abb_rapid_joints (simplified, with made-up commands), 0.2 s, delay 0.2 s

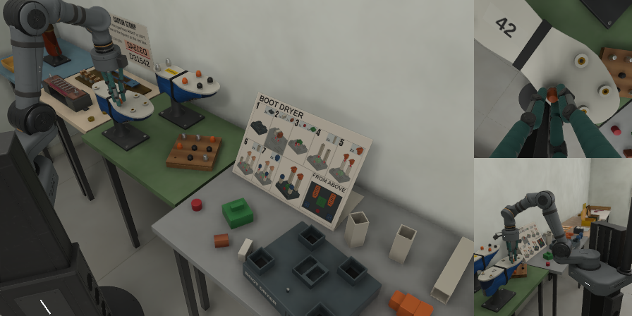R joints 28 18 13 107 -20 71 88, 418 -307 247, 0 0 -100, 43 -90 0, 22. Torso joints 810. Base. Camera -899 -469 992, 75 -16 -65, -24 -97 -4
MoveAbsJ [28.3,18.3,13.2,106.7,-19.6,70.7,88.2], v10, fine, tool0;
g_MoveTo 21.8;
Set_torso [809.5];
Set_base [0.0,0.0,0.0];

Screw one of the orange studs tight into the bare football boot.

MoveAbsJ [23.5,25.2,14.0,105.4,-20.0,71.5,116.6], v150, fine, tool0;
g_MoveTo 16.1;
Set_base [0.0,0.1,0.0];
